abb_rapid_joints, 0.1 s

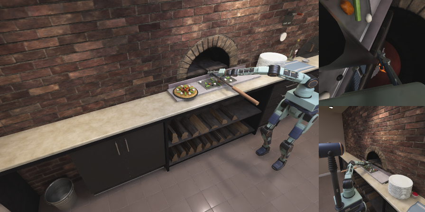R joints 24 69 -48 63 0 -7 -76, 588 -706 86, 42 -86 -30, 60 1 80, 38. Torso joints 407. Base. Camera 1835 760 1030, -30 -74 -60, -91 41 -5
MoveAbsJ [24.1,68.6,-48.1,62.6,-0.3,-7.2,-76.2], vmax, fine, tool0;
g_MoveTo 38.4;
Set_torso [407.3];
Set_base [0.0,0.0,0.0];

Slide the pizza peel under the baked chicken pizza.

MoveAbsJ [24.6,68.5,-47.5,62.4,-0.7,-7.7,-76.3], vmax, fine, tool0;
Set_base [0.1,0.0,0.0];
